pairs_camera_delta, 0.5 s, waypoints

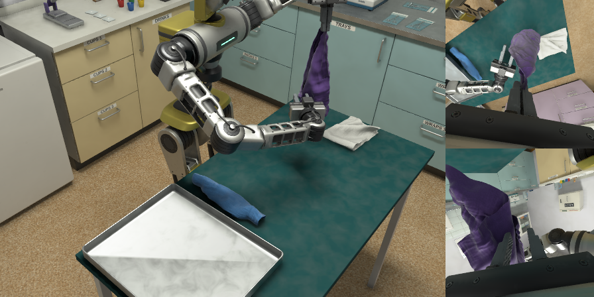R 271 -176 1524, -5 -57 82, -100 3 -4, 29. L 324 -383 1389, 3 90 44, 99 -10 13, 2. Base. Camera 1003, 1 -79 -62

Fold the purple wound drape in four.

R: position x=+0 y=+0 z=+0 | L: position x=+0 y=+0 z=+0 grip=+1 | base forward=+0 left=+0 turn_left=+0.0
